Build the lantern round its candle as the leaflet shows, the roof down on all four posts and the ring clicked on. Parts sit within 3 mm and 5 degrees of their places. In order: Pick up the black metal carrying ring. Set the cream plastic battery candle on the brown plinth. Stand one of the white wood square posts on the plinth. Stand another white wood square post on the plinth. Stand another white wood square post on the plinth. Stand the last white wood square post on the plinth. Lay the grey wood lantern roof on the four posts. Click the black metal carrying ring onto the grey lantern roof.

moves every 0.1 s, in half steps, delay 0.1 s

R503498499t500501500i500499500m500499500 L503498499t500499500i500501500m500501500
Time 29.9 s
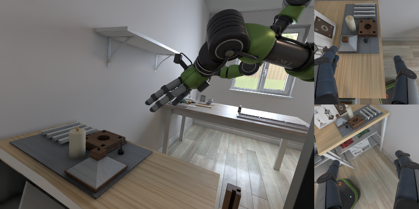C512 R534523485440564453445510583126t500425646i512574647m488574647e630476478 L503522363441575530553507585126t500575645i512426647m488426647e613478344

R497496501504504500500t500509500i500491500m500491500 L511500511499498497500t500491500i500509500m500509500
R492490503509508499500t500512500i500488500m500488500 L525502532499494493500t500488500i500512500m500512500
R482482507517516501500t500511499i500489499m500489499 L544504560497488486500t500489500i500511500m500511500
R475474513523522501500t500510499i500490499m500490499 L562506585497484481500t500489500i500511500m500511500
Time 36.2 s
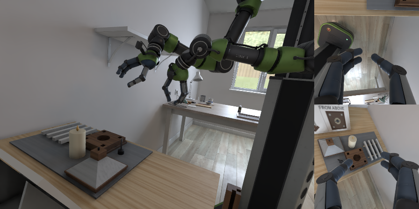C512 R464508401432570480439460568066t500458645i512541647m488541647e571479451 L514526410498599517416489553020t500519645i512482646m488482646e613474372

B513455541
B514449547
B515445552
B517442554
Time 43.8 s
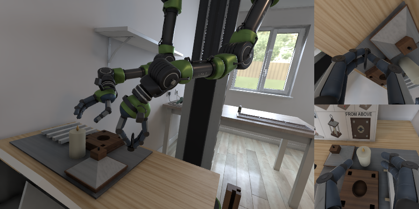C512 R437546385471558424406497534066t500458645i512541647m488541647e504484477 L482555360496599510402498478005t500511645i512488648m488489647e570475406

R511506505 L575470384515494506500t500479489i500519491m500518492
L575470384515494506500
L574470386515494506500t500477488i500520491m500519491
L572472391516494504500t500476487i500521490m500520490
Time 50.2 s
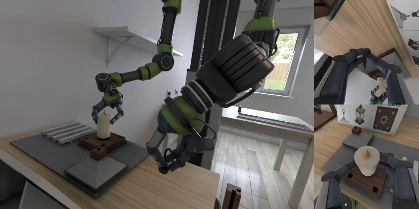C512 R448552395499558418400497499042t500471644i512531646m488531646e501483475 L504546325488596526404496471004t500510645i512488648m488489647e575469385

R502526501502500501500
R501526503
R501524503
R501516503500500500500
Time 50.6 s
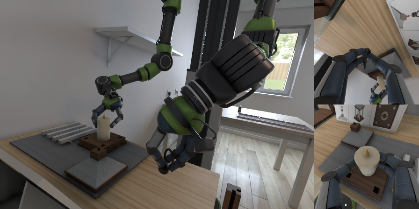C512 R448555395499558419400497499042t500471644i512531646m488531646e500483475 L504546325488596526404496471004t500510645i512488648m488489647e575469385

hold
hold
hold
hold
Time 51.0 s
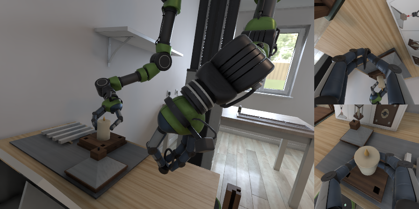C512 R448557396499558418400497499043t500471645i512531647m488531647e499483474 L504546325488596526404496471004t500510645i512488648m488489647e575469385

Rt500516496i500485497m500485497
Rt500499500i500499500m500499500
Rt500499500i500501500m500501500
Rt500498500i500503500m500503500
Rt500498500i500504500m500504500
Rt500493500i500507500m500507500
Rt500492501i500505500m500505500
hold
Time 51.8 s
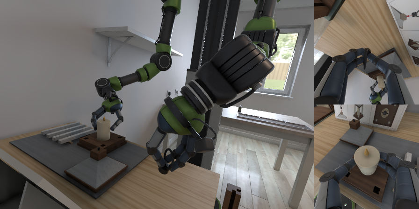C512 R448558396499558419400497499052t500466645i512536647m488536647e499483474 L504546325488596526404496471004t500510645i512488648m488489647e574469385

hold
hold
R503492508
R504478521
R503462538
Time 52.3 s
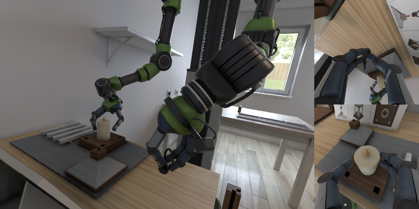C512 R448558396499558419400497499061t500460646i512539647m488538647e499483474 L504546325488596526404496471004t500510645i512488648m488489647e575469385

R502446551
R503444554
R504448547
R503464534
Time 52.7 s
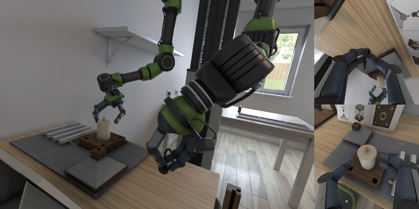C512 R448551402499558419400497499061t500460646i512539647m488538647e505484477 L504546325488596526404496471004t500510645i512488648m488489647e575469385

R502478520
hold
hold
hold
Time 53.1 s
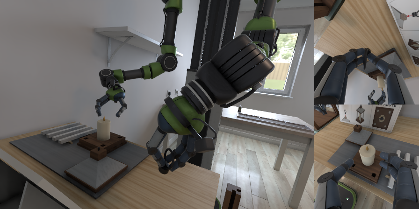C512 R448546407499558419400497499061t500460646i512539647m488538647e508483478 L504546325488596526404496471004t500510645i512488648m488489647e574469384

hold
R498500504501496507500t500508500i500492500m500492500
R496502505505490515500t500512500i500488500m500488500
R491504507507484525500t500512500i500488500m500488500
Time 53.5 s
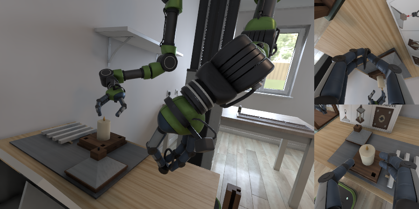C512 R448546407499559419400494497049t500467646i512533647m488533647e508483478 L504546325488596526404496471004t500510645i512488648m488489647e574469385

R488504508509480534500t500512500i500488500m500488500
R485504509512476540500t500504499i500497499m500497499
R487504510512474540500t500514495i500489497m500489497
R485504511512474540500t500502500i500498500m500498500
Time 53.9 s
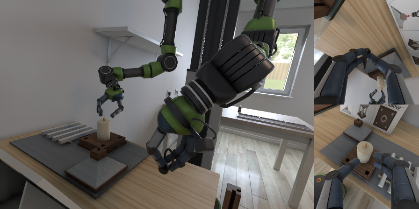C512 R446547408497562421403478487030t500476645i512524646m488524646e508483478 L504546325488596526404496471004t500510645i512488648m488489647e574469385

R485506511512474540500t500511497i500491498m500491498
R485506511513472540500t500498502i500500501m500500501
R486506512512470540500t500505499i500495499m500495499
R486506512512470540500t500513495i500488497m500489497
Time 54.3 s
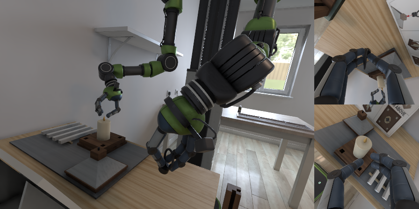C512 R443549410494566425415457468017t500483644i512517645m488517645e508483478 L504546325488596526404496471004t500510645i512488648m488489647e574469385

R485506511512470540500t500497501i500502501m500502501
R485506509512468538500t500492503i500505502m500505502
R485506509512468538500
R485506511511466535500
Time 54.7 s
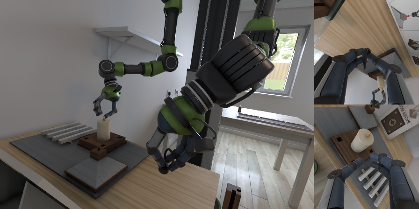C512 R440550411493569427431444454017t500482645i512517646m488517646e509483479 L504546325488596526404496471004t500510645i512488648m488489647e574469385

R486506512511466535500
R485506511512464533500
R485506509512464533500
R485506509512464533500
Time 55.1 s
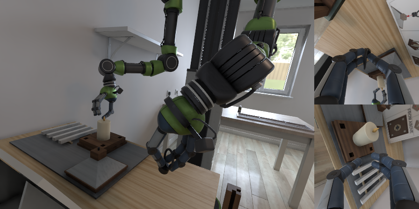C512 R438551413493571430453436439021t500480645i512519646m488519646e509483479 L504546325488596526404496471004t500510645i512488648m488489647e574469385

R487508510513464531500
R488508508513462531500
R488508508511462531500
R489508506511462531500
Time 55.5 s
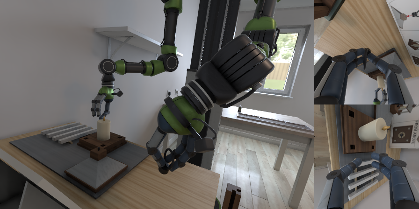C512 R435553414495575434478434428021t500480645i512519646m488519646e509483479 L504546325488596526404496471004t500510645i512488648m488489647e574469385

R489508506512462529500
R489508506512460529500
R489508506512460527500
R490510504512460527500
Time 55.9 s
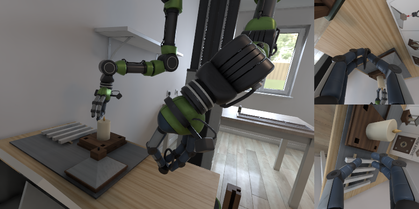C512 R433554415496578437505437422021t500480645i512519646m488519646e509483480 L504546325488596526404496471004t500510645i512488648m488489647e574469385

R491510505514460528500
R491508505514460528500
R491508505514460528500
R492508503514460528500
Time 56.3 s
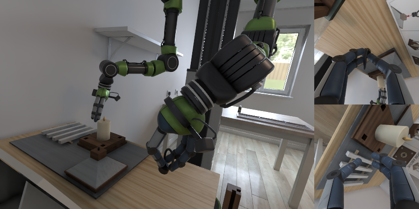C512 R431556415498582442531446422021t500480645i512519646m488519646e509483480 L504546325488596526404496471004t500510645i512488648m488489647e574469385

R492508503514462528500
R492508503516462529500
R492506503517462527500
R493506501519462527500
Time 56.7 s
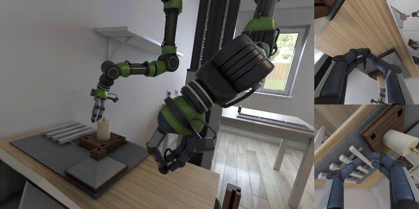C512 R430558416497586449555459428021t500480645i512519646m488519646e510483481 L504546325488596526404496471004t500510645i512488648m488489647e574469385

R493506501519462527500
R495508502519462527500
R495508502519462527500
R495508502520464526500
